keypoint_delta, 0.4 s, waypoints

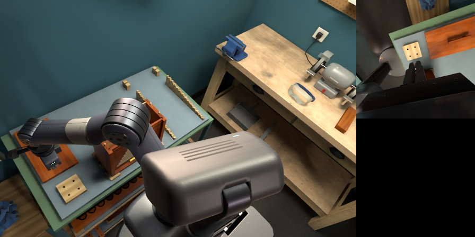R -318 885 387, 0 100 0, -66 0 75, 7. Base. Camera 1146, 14 79 59, 99 -17 0

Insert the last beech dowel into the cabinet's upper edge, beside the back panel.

R544438552497501505506501495 B500500500
